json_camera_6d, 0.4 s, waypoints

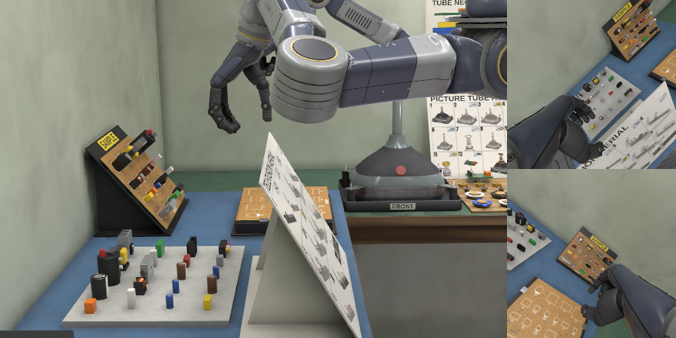R 40 -198 1770, 3 97 23, -100 2 6, 13, tips 15 27 125, 15 66 126, 6 44 75, -10 40 66, -21 39 60. L -6 -87 1299, 33 92 23, 92 -25 -32, 45, tips 15 -17 124, 21 -77 125, 4 -77 125, -12 -78 122, -28 -80 110. Base. Camera 531, -3 -97 -22
{"right": {"position": [0.040, -0.198, 1.770], "rotation": [-0.053, 0.233, -0.971, -0.998, 0.017, 0.059], "gripper": 0.013, "thumb": [0.015, 0.027, 0.125], "index": [0.015, 0.066, 0.126], "middle": [0.006, 0.044, 0.075], "ring": [-0.010, 0.040, 0.066], "little": [-0.021, 0.039, 0.060]}, "left": {"position": [-0.006, -0.087, 1.299], "rotation": [0.234, -0.312, 0.921, 0.915, -0.248, -0.317], "gripper": 0.045, "thumb": [0.015, -0.017, 0.124], "index": [0.021, -0.077, 0.125], "middle": [0.004, -0.077, 0.125], "ring": [-0.012, -0.078, 0.122], "little": [-0.028, -0.080, 0.110]}, "base": [0.000, 0.000, 0.000]}

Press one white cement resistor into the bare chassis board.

{"right": {"position": [0.041, -0.199, 1.769], "rotation": [-0.053, 0.234, -0.971, -0.998, 0.016, 0.059], "gripper": 0.012, "thumb": [0.015, 0.027, 0.125], "index": [0.015, 0.066, 0.126], "middle": [0.006, 0.044, 0.075], "ring": [-0.010, 0.040, 0.066], "little": [-0.021, 0.039, 0.059]}, "left": {"position": [0.000, -0.074, 1.298], "rotation": [0.237, -0.308, 0.921, 0.916, -0.246, -0.318], "gripper": 0.040, "thumb": [0.015, -0.020, 0.124], "index": [0.021, -0.073, 0.125], "middle": [0.004, -0.074, 0.125], "ring": [-0.012, -0.074, 0.122], "little": [-0.028, -0.078, 0.110]}, "base": [0.000, 0.000, 0.000]}
